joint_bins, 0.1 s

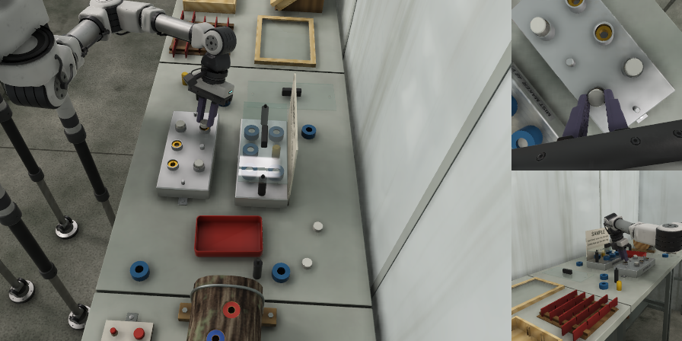R joints -103 82 86 118 74 96 83, 534 222 76, -7 -36 -93, -98 17 1, 23. Torso joints 629. Base. Camera 926 -575 968, -18 60 -78, 94 33 4

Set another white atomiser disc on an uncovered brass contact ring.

128 128 129 128 129 128 128 44 128 128 128 128
